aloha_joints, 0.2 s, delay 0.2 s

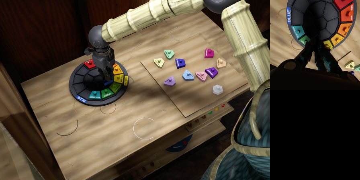R joints 129 9 35 88 -39 -56 29, 809 -20 113, -1 0 -100, 23 -97 0, 10. Torso joints 447. Base. Camera 37 391 1188, 47 -34 -81, -63 -78 -4
[2.248, 0.154, 0.605, 1.539, -0.682, -0.977, 0.512, 0.09, 0.447, 0.000, 0.000, 0.000]

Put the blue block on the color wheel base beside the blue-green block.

[2.120, 0.083, 0.745, 1.362, -0.762, -1.078, 0.116, 0.00, 0.447, 0.000, 0.000, 0.000]
